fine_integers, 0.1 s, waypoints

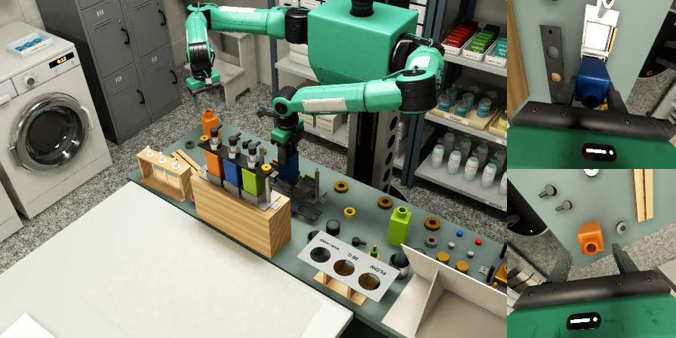R 493 -360 152, 1 1 -100, 94 -35 0, 72. L 533 35 128, 0 -1 -100, -100 0 0, 49. Base. Camera 1535 810 1162, -56 -52 -65, -64 77 -7
49318,-35989,15169,-25780,-17823,-243,7200,53339,3451,12839,22169,-22156,43,4919,0,0,0

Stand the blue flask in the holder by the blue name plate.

49313,-36034,15151,-25870,-17689,-114,7200,53315,3424,11787,22309,-22014,66,4437,-6,42,3
